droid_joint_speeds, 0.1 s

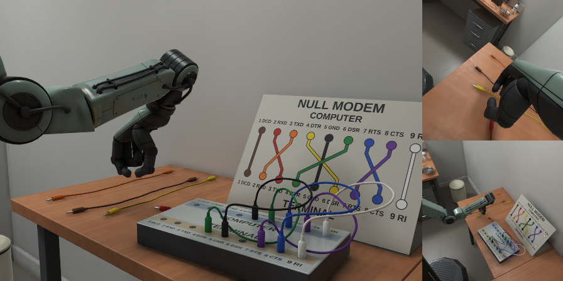R joints 55 32 75 32 -112 -85, 462 -384 86, -14 -1 -99, 73 68 -11, 7, tips 22 38 129, 24 75 131, 8 52 89, -13 48 80. Torso joints 695. Base. Camera -465 -399 326, 97 -17 -17, -17 -99 0

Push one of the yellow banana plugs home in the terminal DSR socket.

[-0.15, 0.28, -0.83, 0.06, 0.09, -0.16, 0.94, 0.000, 0.000, 0.000, 0.000, 0.000, 0.000, 0.000, 0.000, 0.000, 0.000, 0.000, 0.000, 0.000, 0.000, 0.000, 0.00]
